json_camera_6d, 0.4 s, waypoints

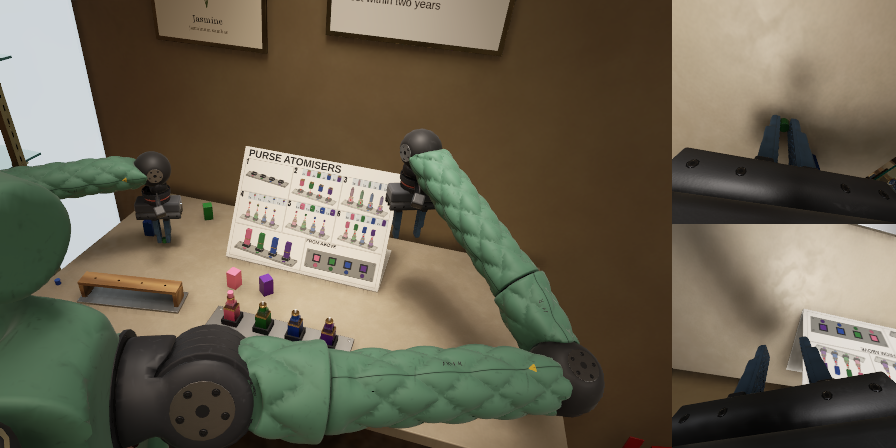R 165 18 1104, -6 84 55, -99 3 -17, 40. L -470 37 1289, -6 84 54, -99 3 -16, 12. Base. Camera 1638, 6 -84 -54
{"right": {"position": [0.165, 0.018, 1.104], "rotation": [0.159, 0.548, -0.821, -0.985, 0.035, -0.168], "gripper": 0.040}, "left": {"position": [-0.470, 0.037, 1.289], "rotation": [0.149, 0.546, -0.825, -0.987, 0.031, -0.158], "gripper": 0.012}, "base": [0.000, 0.000, 0.000]}

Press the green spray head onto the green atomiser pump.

{"right": {"position": [0.165, 0.018, 1.104], "rotation": [0.155, 0.543, -0.825, -0.986, 0.033, -0.163], "gripper": 0.040}, "left": {"position": [-0.430, 0.005, 1.225], "rotation": [0.144, 0.546, -0.825, -0.987, 0.024, -0.156], "gripper": 0.000}, "base": [0.000, -0.001, 0.000]}
